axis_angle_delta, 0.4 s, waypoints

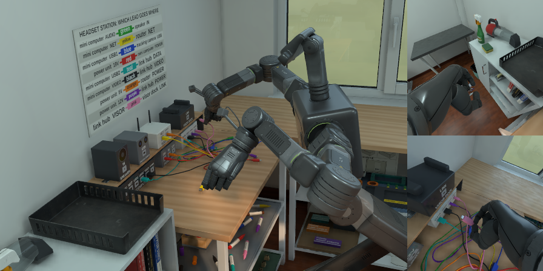R 452 -491 137, 33 -11 -94, -37 -93 -2, 0, tips 17 39 107, 19 53 109, 7 46 62, -10 44 55, -22 42 50. L 400 334 268, 35 -22 -91, -53 -85 0, 7, tips 17 -31 107, 18 -62 108, 6 -43 74, -10 -40 66, -22 -39 60. Base. Camera 331 1512 907, 6 -92 -38, -100 -5 -6

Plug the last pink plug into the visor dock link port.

right position: 2.9 -8.3 -1.4; rotation: -0.28 -0.56 -0.78 3.2; thumb: 0.5 2.7 -2.2; index: 0.6 -2.6 -2.3; middle: 0.0 -0.1 0.1; ring: 0.0 0.0 0.0; little: 0.1 -0.1 0.1
left position: 0.0 0.0 0.0; gripper: 0.6; thumb: 0.0 0.0 0.0; index: 0.0 0.0 0.0; middle: 0.0 0.0 0.0; ring: 0.0 0.0 0.0; little: 0.0 0.0 0.0
